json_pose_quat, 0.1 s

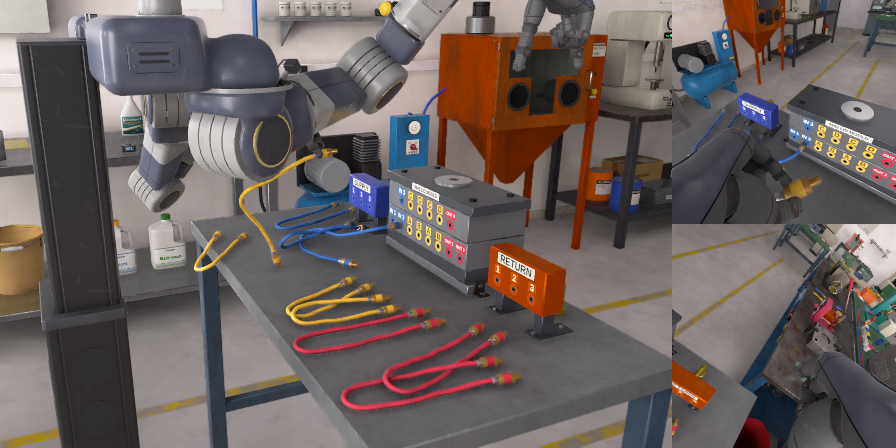R 578 -191 1372, 0 0 -100, 100 0 0, 72, tips 15 -12 123, 15 106 124, 6 43 74, -10 40 66, -21 39 60. L 408 311 1156, 45 -38 -81, -64 -77 1, 4, tips 17 -33 125, 16 -59 126, 7 -45 63, -10 -43 56, -22 -42 51. Base. Camera -147 -992 1445, 40 87 -31, 91 -42 0
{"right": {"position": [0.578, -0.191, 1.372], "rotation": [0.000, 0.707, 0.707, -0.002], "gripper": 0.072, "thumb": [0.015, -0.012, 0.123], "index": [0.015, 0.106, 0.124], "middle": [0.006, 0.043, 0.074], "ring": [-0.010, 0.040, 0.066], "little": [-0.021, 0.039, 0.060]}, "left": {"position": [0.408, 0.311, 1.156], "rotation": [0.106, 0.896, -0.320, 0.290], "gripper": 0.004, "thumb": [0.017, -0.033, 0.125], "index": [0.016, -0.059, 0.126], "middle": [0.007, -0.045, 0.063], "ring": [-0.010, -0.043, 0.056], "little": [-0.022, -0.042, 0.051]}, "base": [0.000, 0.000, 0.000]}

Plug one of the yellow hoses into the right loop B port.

{"right": {"position": [0.578, -0.190, 1.372], "rotation": [0.001, 0.707, 0.707, -0.002], "index": [0.016, 0.106, 0.124]}, "left": {"position": [0.449, 0.296, 1.123], "rotation": [0.084, 0.917, -0.268, 0.283], "gripper": 0.000, "thumb": [0.019, -0.058, 0.116], "index": [0.021, -0.034, 0.114], "little": [-0.021, -0.042, 0.051]}}
